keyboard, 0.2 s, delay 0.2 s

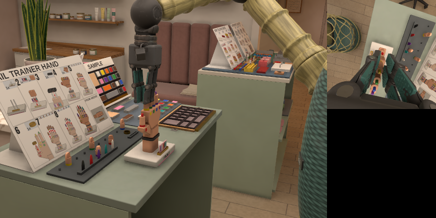R -50 275 979, -2 100 -8, -91 2 40, 16. Camera 481, 1 30 95, 100 -2 0

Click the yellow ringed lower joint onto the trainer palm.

> r1 z11
